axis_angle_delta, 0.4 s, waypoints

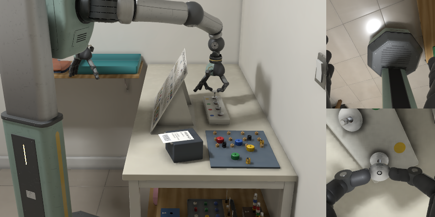R 605 -479 67, 0 0 -100, 0 100 0, 21, tips 0 -22 129, 23 90 139, 0 17 130, -23 83 143. L 454 171 112, 0 0 -100, 0 -100 0, 126, tips 0 76 145, 23 -74 147, 0 -74 147, -23 -74 147. Base. Camera -1171 -1075 721, 83 41 -37, 44 -90 -1

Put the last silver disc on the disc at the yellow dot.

right position: 0.0 0.0 -0.2; gripper: 0.7; thumb: 0.0 0.3 -0.1; index: 0.0 0.1 0.0; middle: 0.0 -0.5 -0.2; ring: 0.0 0.1 0.0
left position: 0.0 0.0 0.0
base: 0.0 0.0 0.0
